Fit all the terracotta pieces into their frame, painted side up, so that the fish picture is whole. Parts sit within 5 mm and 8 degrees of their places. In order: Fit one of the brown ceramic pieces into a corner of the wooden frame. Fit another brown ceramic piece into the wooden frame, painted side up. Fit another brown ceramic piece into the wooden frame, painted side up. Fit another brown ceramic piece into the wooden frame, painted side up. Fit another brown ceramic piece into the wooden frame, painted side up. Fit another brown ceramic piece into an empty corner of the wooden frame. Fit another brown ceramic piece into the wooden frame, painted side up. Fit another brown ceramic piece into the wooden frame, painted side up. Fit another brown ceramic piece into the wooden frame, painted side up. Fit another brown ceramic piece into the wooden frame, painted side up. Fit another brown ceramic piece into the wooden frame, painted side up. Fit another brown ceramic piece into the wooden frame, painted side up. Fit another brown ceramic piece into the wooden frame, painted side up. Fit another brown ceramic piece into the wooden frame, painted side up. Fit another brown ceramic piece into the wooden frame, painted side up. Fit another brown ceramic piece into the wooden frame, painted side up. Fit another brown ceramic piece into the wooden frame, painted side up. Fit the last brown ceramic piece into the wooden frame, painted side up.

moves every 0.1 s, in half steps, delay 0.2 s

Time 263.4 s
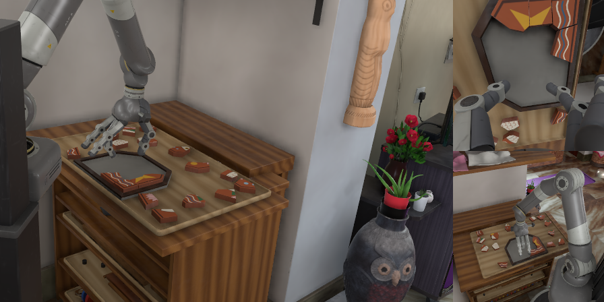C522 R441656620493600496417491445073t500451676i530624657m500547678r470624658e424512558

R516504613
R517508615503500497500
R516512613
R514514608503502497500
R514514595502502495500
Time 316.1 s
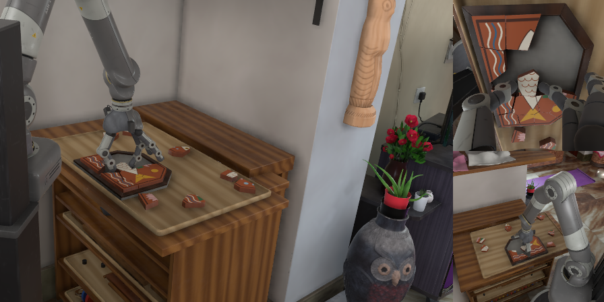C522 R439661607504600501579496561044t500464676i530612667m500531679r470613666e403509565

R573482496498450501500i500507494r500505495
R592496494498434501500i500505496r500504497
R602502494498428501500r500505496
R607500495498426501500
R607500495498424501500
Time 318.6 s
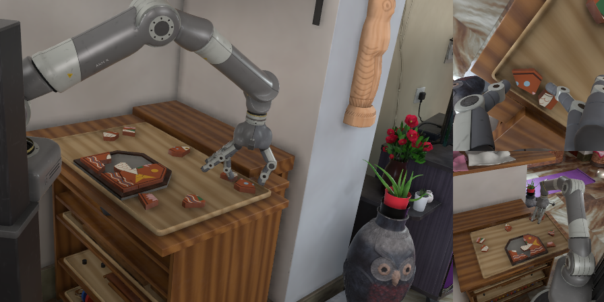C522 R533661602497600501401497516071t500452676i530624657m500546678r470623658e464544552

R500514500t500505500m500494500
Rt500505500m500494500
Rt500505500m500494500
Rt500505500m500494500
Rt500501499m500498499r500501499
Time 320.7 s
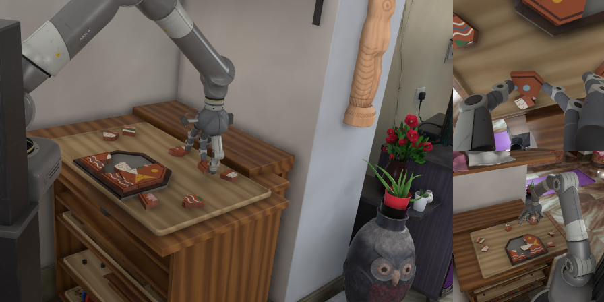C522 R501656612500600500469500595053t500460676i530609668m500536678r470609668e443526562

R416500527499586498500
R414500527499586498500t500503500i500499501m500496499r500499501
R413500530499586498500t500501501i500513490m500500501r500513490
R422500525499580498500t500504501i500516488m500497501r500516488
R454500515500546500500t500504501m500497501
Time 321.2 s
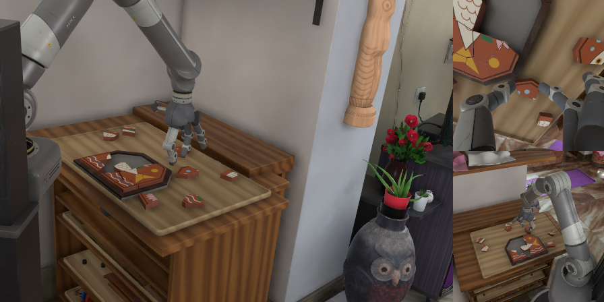C522 R478656620501600499549500587044t500463675i530609669m500530677r470609669e425520571

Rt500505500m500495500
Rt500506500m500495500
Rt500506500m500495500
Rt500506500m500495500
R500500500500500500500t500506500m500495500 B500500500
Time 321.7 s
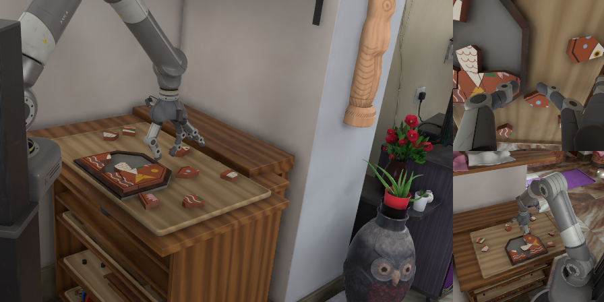C522 R470656622502600499572500570033t500469676i530625657m500525678r470625657e417518574

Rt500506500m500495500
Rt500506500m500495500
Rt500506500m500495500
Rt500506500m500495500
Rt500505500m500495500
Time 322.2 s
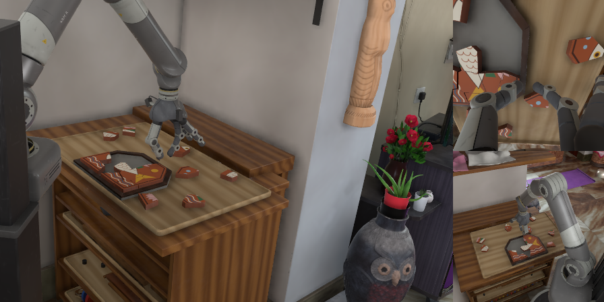C522 R470656623502600499572500570017t500477676i530625657m500518678r470625657e417518574

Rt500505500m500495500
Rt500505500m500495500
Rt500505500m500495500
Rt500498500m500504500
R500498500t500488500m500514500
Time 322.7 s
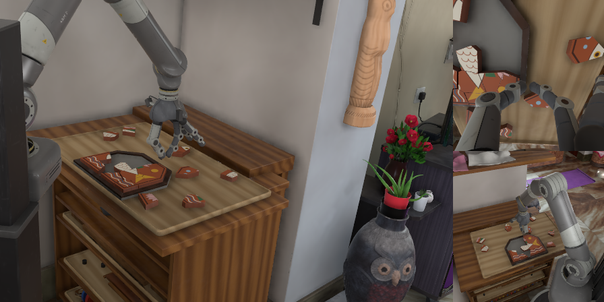C522 R470656623501600499572500570003t500485676i530625657m500511678r470625657e417518574

R501496497500502500500t500479500m500523500
R505498490500512500500t500476500m500527500
R509500479500526500500t500479500m500520500
R522502456500552500500
R533500434499578498500
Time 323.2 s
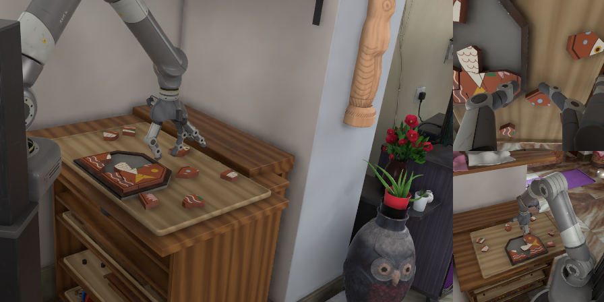C522 R470656621501600499576500565045t500466676i530625657m500534678r470625657e417518574

R540500419501596497500
R543500414501604497500m500501500
R544500411499606498500
R544500411499606498500
R541502410499608498500
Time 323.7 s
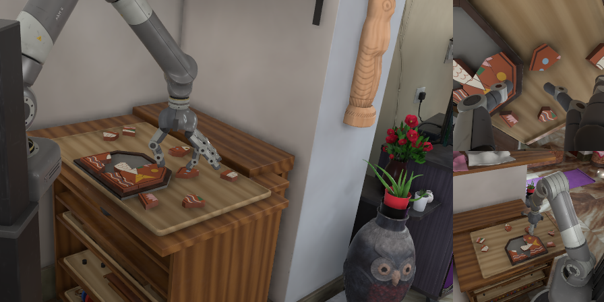C522 R480656601502600498599498487062t500456676i530625657m500542678r470625657e416517572

R544504411499606498500
R542510416499600496500
R538516424499592496500
R527516445499566498500
R517516466499538498500
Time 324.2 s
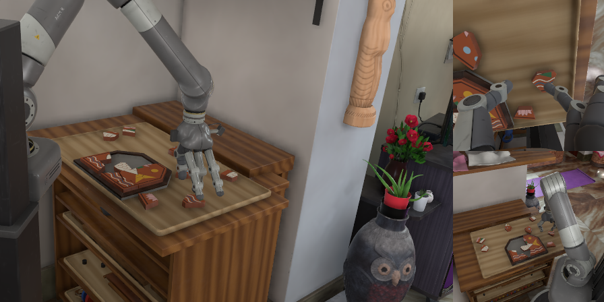C522 R492657577501600497542497409063t500456676i530625657m500542678r470625657e419519574

R507512485497518499500
R500506496
R501502502
hold
R500500500
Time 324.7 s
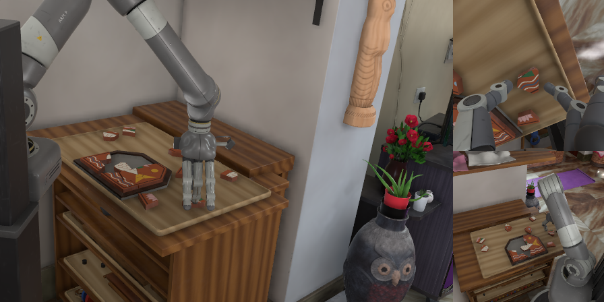C522 R495660570500600496516496401063t500456676i530625657m500542678r470625657e423524577

hold
R500502500t500504500m500496500
R500510500t500505500m500495500
R500520500t500505500m500495500
R500520500t500506500m500494500
R500514500t500506500m500494500
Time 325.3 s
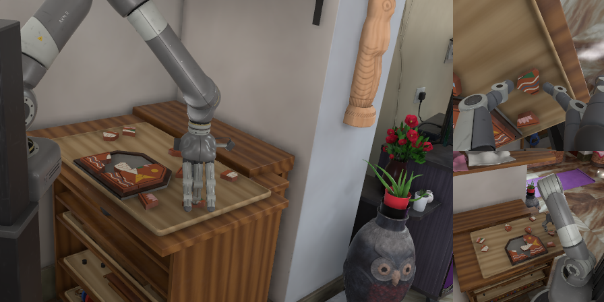C522 R495662571500600496516496401056t500459676i530625657m500539678r470625657e424524578

R500508500t500506500m500494500
Rt500506500m500494500
Rt500502499m500497499
Rt500503499i500495504m500495499r500495504
Ri500493506m500495498r500493506
Rt500504499i500493506m500494499r500493506
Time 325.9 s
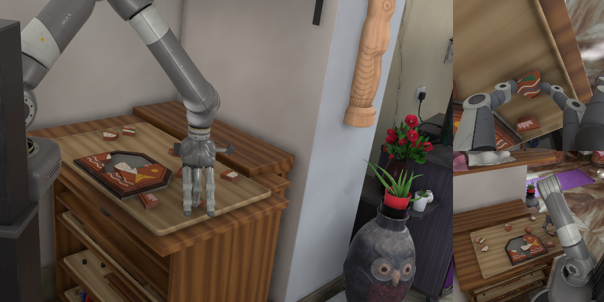C522 R495665571500600496516496401045t500464676i530625657m500533679r470625657e425526579

Ri500492506r500492506
R498490501
R498478501i500495503r500495504
R487464505i500496502r500496502
R471456513498500501500
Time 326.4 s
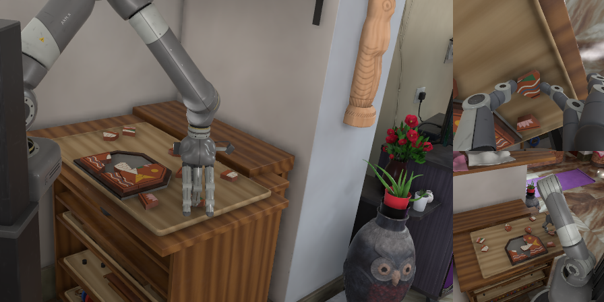C522 R495663571500600496516496401045t500465676i530614666m500533679r470614665e425525579

R441462530496500500500
R410474546491498499500
R392488553489498500500
R382498556489498500500
R381500559490498502500
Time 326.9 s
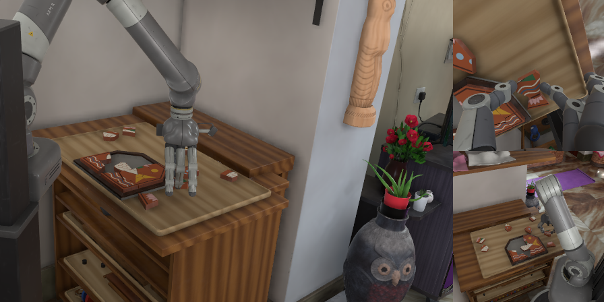C522 R480654578501600492517492402045t500465676i530610667m500533679r470610667e410518578

R379500560490498502500
R379500560490500502500
R383502558490498502500
R395504550492498501500
R415504540494498500500
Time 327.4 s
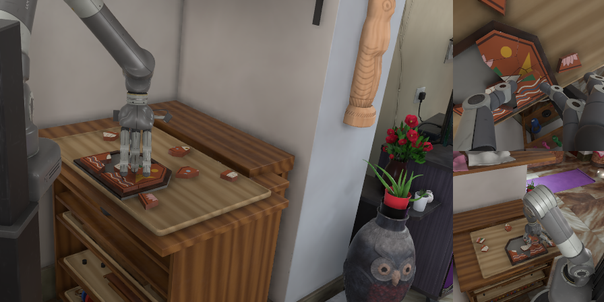C522 R447654594502598483518482403045t500465676i530610667m500533679r470610667e383516579

R446504526496500501500
R475508513
R493508505499500503500
R499506503
R500504500
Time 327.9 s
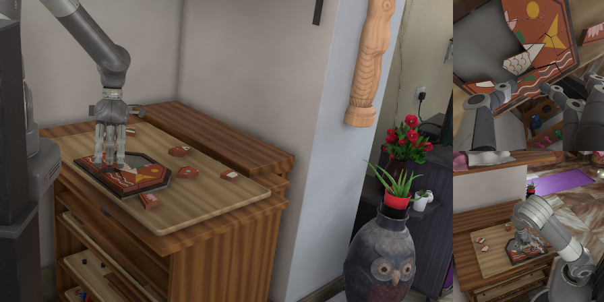C522 R430656602502598478518478404045t500465676i530610667m500533679r470610667e369519580

hold
hold
hold
R500500500493500494500e490508508
R500502500488500490500
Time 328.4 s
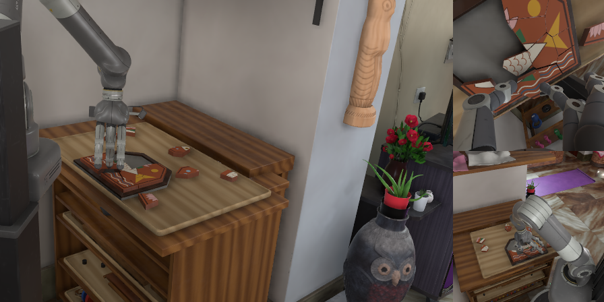C522 R430657602502597478519478404045t500465676i530610667m500533679r470610667e369519581

R501506502489500493500
R500506500
hold
R500502500
R498504501
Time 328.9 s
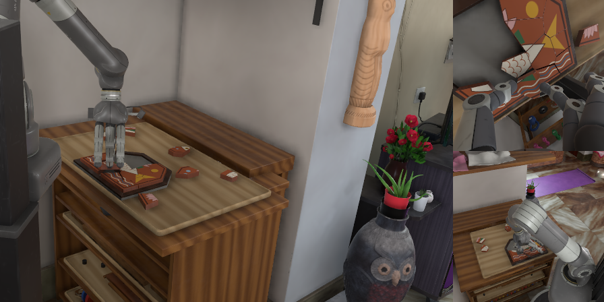C522 R430658602506596471517471406045t500465676i530610667m500533679r470610667e366523584

R501506502503500501500
R503506501508500505500
R502506499512500510500
R502508499510500509500
R501510497
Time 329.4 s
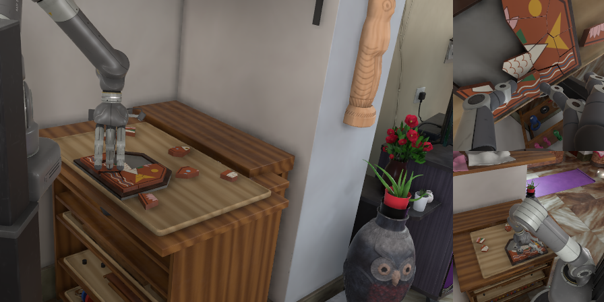C522 R430659602503597475518475405045t500465676i530610667m500533679r470610667e368522584

R501508497
hold
R502502499
hold
R500500500
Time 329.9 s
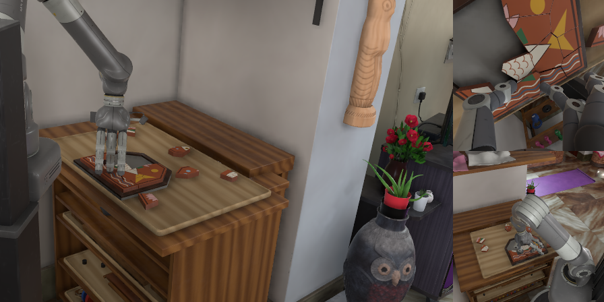C522 R431661602500598478519478404045t500465676i530610667m500533679r470610667e372521584

hold
Rt500503500m500495499
Rt500501500m500498500
R500498500t500499500m500501500
Rt500498500m500502500
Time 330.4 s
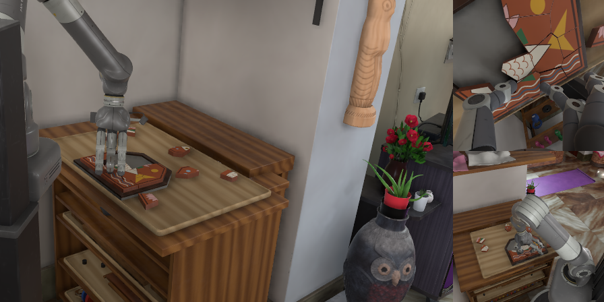C522 R431661602500598478519478404045t500465676i530610667m500533679r470610667e372521584

R500496500t500496500m500504500
R500488500t500495500i500506496m500506500r500506496
R503478497502504499500i500509494m500504500r500509494
R515476482503516497500i500511492m500502499r500509494
R532480465504532494500r500507495
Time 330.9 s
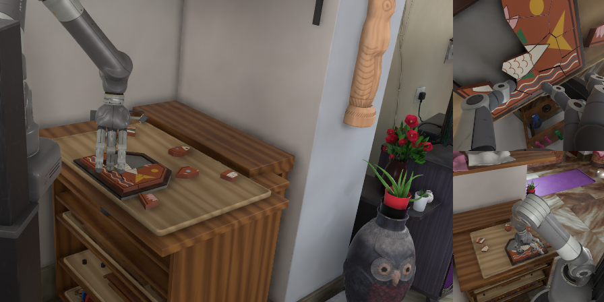C522 R431659602500598478518478404053t500461676i530613665m500537679r470613665e372520583

R555488441507556491500i500506496r500506495
R575496421513576489500
R585502407514586491500i500502498
R588504404512590493500
R584510409511586494500r500501499
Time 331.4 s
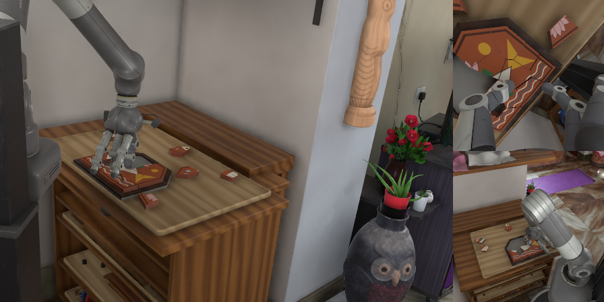C522 R444656587499599487469487406056t500459676i530624657m500538678r470623658e376517580

R575514419509576495500
R554516439508556497500
R532516465504532499500
R514512486501514497500
R503506497499504498500
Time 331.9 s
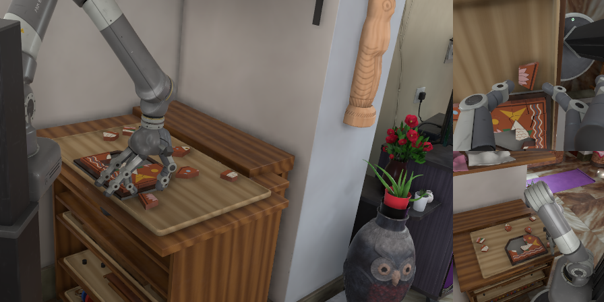C522 R464659566496600498415496447056t500459676i530624657m500538678r470625657e396520584

hold
hold
hold
R500510500t500506499m500495500
R500522500e518508502
R501522502e518506502
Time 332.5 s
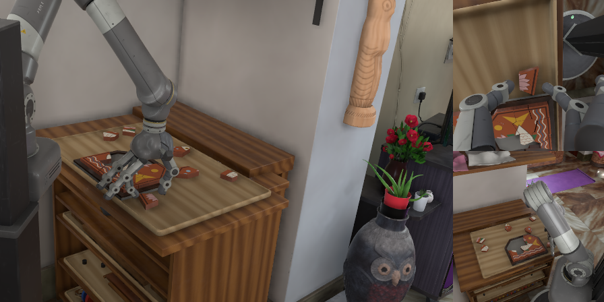C522 R465661565497600498414496450056t500459676i530624657m500538678r470625657e399522585

R500512500t500505500m500495500e510506503
R498506501t500504500
R500502500t500504500m500496500
Rt500504500m500496500
Rt500504500m500496500
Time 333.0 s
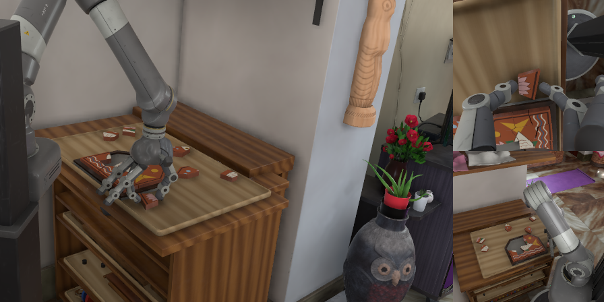C522 R464665565497600498414496450042t500466676i530624657m500531678r470625657e402523586

Rt500504500m500496500
Rt500501500i500499501m500497499r500499501
Ri500497503m500496499r500496504
Rt500503500i500495504m500495499r500495505
R500498500t500503499i500494505r500493506
R500490500i500494505r500494505
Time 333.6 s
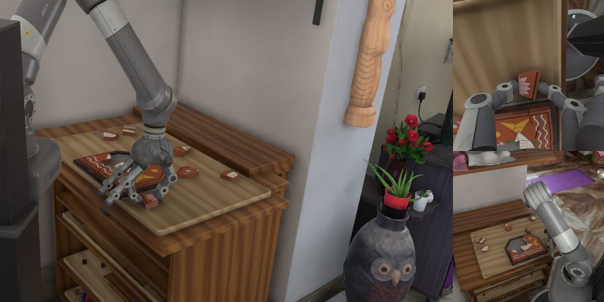C522 R465665565497600498414496450036t500469676i530623658m500529678r470623658e402523586

R498478501500498500500
R498466507502488499500i500494504r500497502
R497458516503474501500
R496466529503448501500i500496503r500498502
R493480543504426499500r500497502
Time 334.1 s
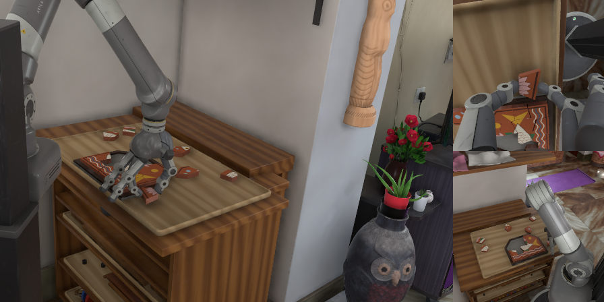C522 R464659566497600499417497444036t500469676i530614665m500528678r470615665e399520584

R490492553504410499500
R489498557504402499500r500500499
R492500558503402497500r500499500
R489500557505402496500
R489498557505402496500
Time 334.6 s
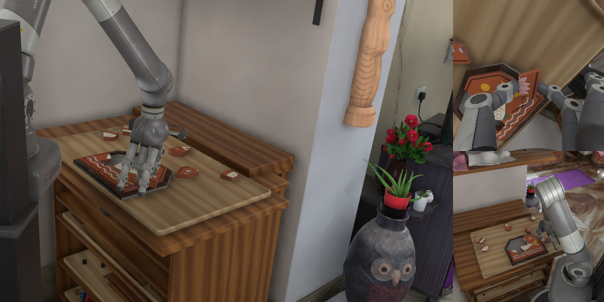C522 R462655580499600500482500402036t500469676i530612667m500528678r470612666e397513574

R491498557503402497500
R490500559502400495500
R489500557502402495500
R488498555500402496500
R492498558500400494500
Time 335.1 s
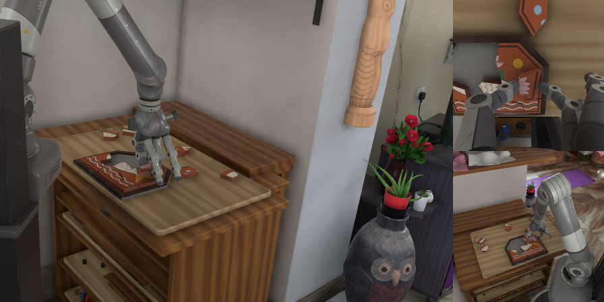C522 R459655596502600503570501429036t500469676i530612667m500528678r470612667e400510569

R490500559500402494500
R489500557500402494500
R489502557500402494500
R490504555500404494500
R492504548500416494500
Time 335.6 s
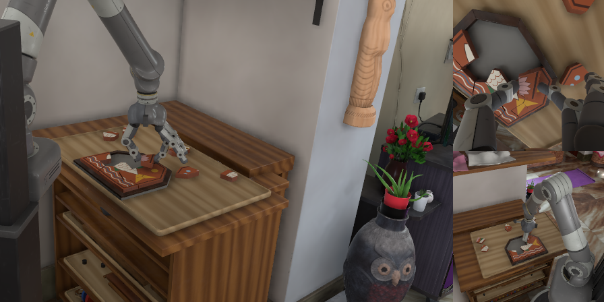C522 R457655612504600504599495516036t500469676i530612667m500528678r470612667e403511569

R493504539500432494500
R494504524499458496500
R498504511499480498500
R500504504
hold
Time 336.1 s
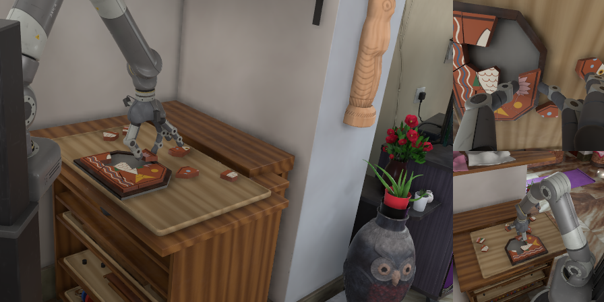C522 R455657622506600506570492571036t500469676i530612667m500528678r470612667e407513570

R500502500
hold
hold
hold
R499502498502498499500
R499506496
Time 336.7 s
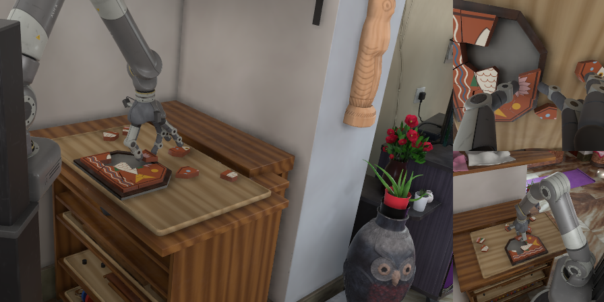C522 R455657623506600507569491572036t500469676i530612667m500528678r470612667e408513571

R499514496
R500520500
R501518502
R501512502
R502506499
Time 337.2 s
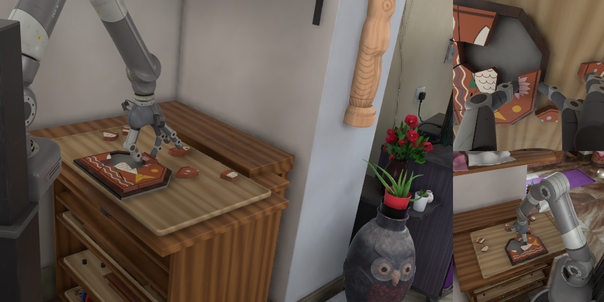C522 R455661622506600507568491573036t500469676i530612667m500528678r470612667e409514572

R504504499
hold
hold
hold
R500498500t500501500m500498500
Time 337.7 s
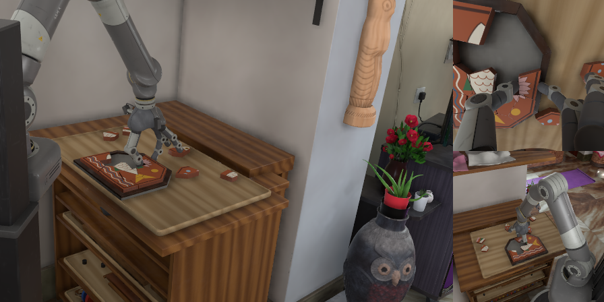C522 R455663622506600507568490573036t500469676i530612667m500528678r470612667e410515573

Rt500501500m500499500
R500498500t500498500m500501500
R500496500t500497500m500503500
R500486500t500495500m500504500
R498476505500498500500t500492500i500504497m500508500r500504498
R486470520500492500500t500487500i500508494m500513500r500508494
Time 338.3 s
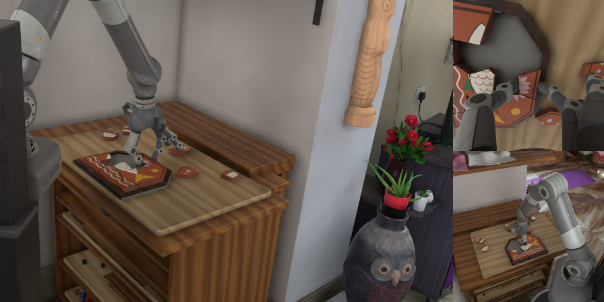C522 R455662622506600507568490573038t500468676i530612667m500530678r470612667e410515573

R470472539498486501500i500510492r500509493
R450484566496478500500i500508493r500508494
R433496591496470500500i500506495r500506495
R421502604496464501500
R418500607498462501500
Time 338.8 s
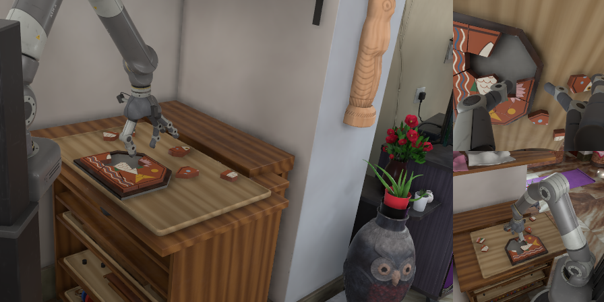C522 R449655631505600507560491580064t500455676i530621660m500543679r470621660e405514573

R418502607498462501500r500501499
R420508606497462503500
R425514602499464503500
R433516591501470502500
R451516565501478502500
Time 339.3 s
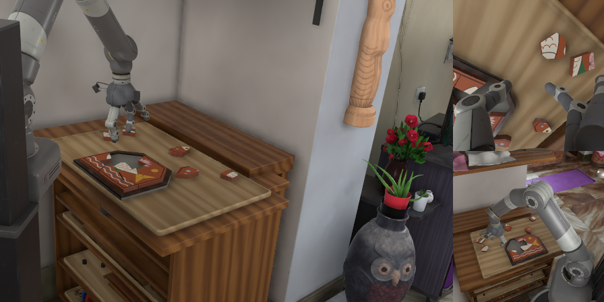C522 R426656660502600504528496596066t500454676i530624657m500544679r470624657e399523587

R471514538500486500500
R489508517
R497504503
hold
hold
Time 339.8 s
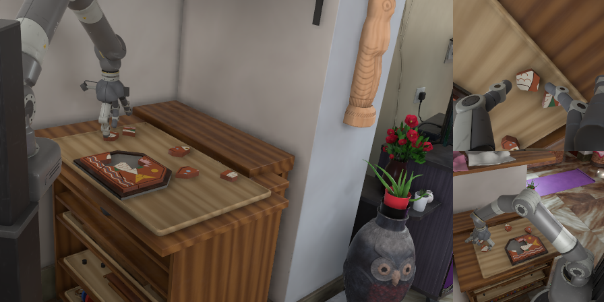C522 R415660676501600503510497599066t500454676i530624657m500544679r470624657e396533596

hold
hold
R500510500t500505500m500495500
R500520500
R500522500t500505500m500495500
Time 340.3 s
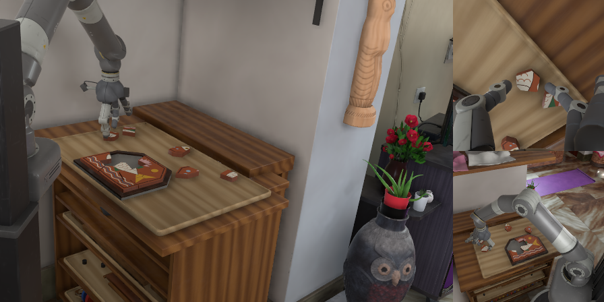C522 R415661676501600504510496599066t500454676i530624657m500544679r470624657e397532596

R500514500t500505500m500494500
R500506500t500505500m500494500
R500502500t500505500m500494500
Rt500505500m500494500
Rt500501500m500497499
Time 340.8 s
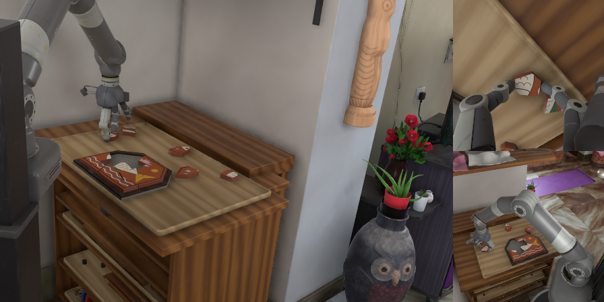C522 R415665676501600504510496599051t500461676i530624657m500535679r470624657e397534598

Rt500502499i500497503m500495498r500497503
Ri500494505r500494505
R500498500t500504499i500493506m500494499r500493506
R500490500i500493505r500493506
R499478498500496500500i500493505r500493505
R502464489498486501500r500496503
